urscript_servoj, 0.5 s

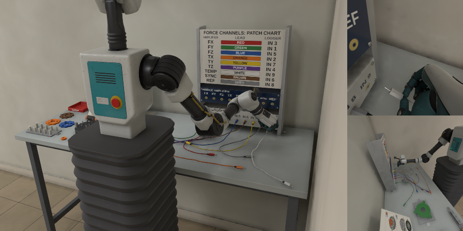R joints 32 14 62 -20 -72 98, 585 -454 67, 40 6 -91, -4 -100 -8, 0, tips 18 36 107, 19 52 108, 7 45 65, -11 43 58, -22 42 53. Torso joints 439. Base. Camera -930 -646 736, 84 40 -36, 41 -91 -5
servoj([0.5511, 0.2513, 1.0826, -0.3572, -1.2640, 1.7191])
rq_move(255)
set_thumb([0.018, 0.036, 0.107])
set_index([0.019, 0.052, 0.108])
set_middle([0.007, 0.045, 0.065])
set_ring([-0.011, 0.043, 0.058])
set_little([-0.022, 0.042, 0.053])
set_torso([0.439])
set_base([0.000, 0.000, 0.0000])

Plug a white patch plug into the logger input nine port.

servoj([0.5899, 0.2455, 1.0052, -0.3698, -1.2251, 1.7285])
rq_move(254)
set_thumb([0.018, 0.040, 0.105])
set_index([0.020, 0.048, 0.106])
set_ring([-0.011, 0.042, 0.058])
set_little([-0.021, 0.042, 0.053])
